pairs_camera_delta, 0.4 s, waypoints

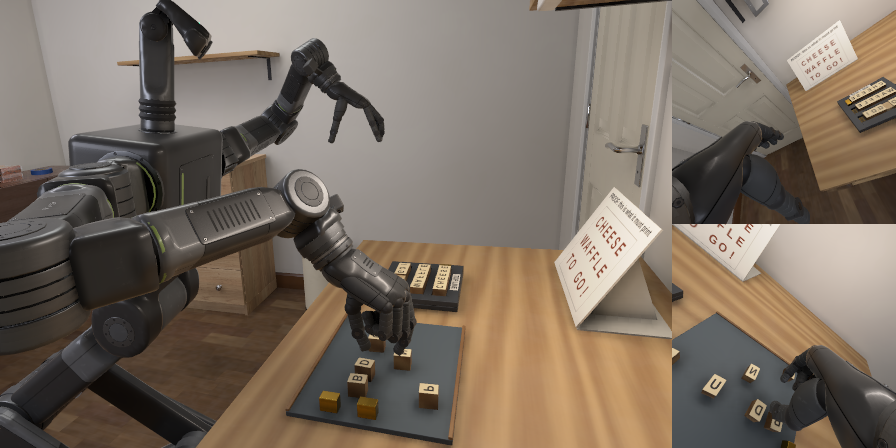R 62 161 633, 6 96 28, 95 4 -31, 17, tips 15 24 124, 15 70 125, 6 43 74, -10 40 66, -21 39 60. L 48 -214 1161, 5 96 28, -99 1 14, 96, tips 15 12 123, 21 -106 124, 4 -106 125, -13 -107 122, -28 -104 102. Base. Camera 406, -5 -96 -28

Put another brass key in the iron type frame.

R: position x=-23 y=+29 z=-55 rotation rx=+0.0 ry=-0.3 rz=+0.0 grip=+1 thumb thumb_x=-1 thumb_y=+1 thumb_z=+0 index index_x=+0 index_y=+0 index_z=+1 middle middle_x=+0 middle_y=+0 middle_z=+0 ring ring_x=+0 ring_y=+0 ring_z=+0 little little_x=+0 little_y=+0 little_z=+0 | L: position x=+0 y=+0 z=+0 rotation rx=+0.1 ry=+0.0 rz=+0.0 | base forward=+0 left=+0 turn_left=+0.0
